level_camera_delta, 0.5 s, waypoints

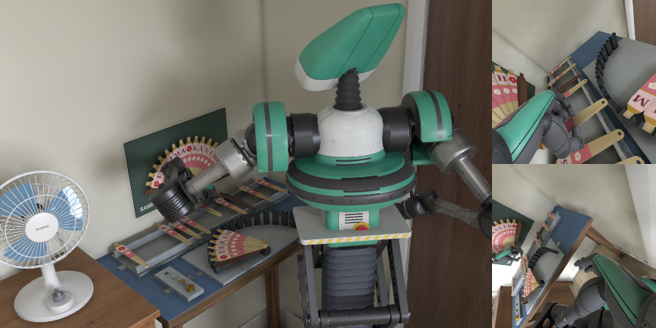R 310 907 1487, -95 23 -20, -5 53 85, 96, tips 15 -12 123, 21 106 124, 4 106 125, -13 107 122, -28 104 102. L -195 942 1671, 1 100 -1, -72 -1 -69, 10, tips 18 -28 106, 18 -62 108, 7 -44 69, -10 -41 61, -22 -40 55. Base. Camera 1015, -2 42 91, 100 6 0

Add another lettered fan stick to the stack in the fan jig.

R500500500500500500500i500500500r500500500 L618492401500493500497t500499499i500502499m500500500r500500500l500500500 B500500500
